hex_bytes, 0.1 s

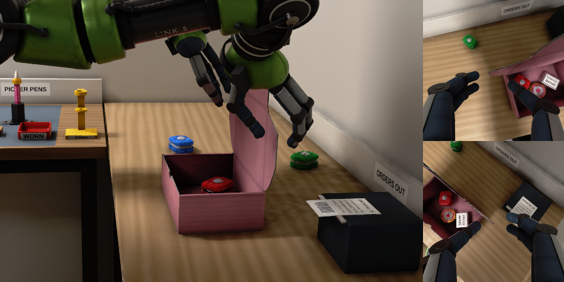R 101 235 893, 34 87 35, 82 -9 -57, 43, tips 0 -30 145, 12 30 146, -12 30 146. L 23 243 1185, 51 86 0, -13 8 -99, 49, tips 0 33 145, 12 -33 147, -12 -33 147. Base. Camera 410, 1 27 96, 100 -4 0

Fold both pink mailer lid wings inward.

800800800800800800A8180080080080080080080080080081C7E180379F80E8CD9CB800800800800800800800800800800800800
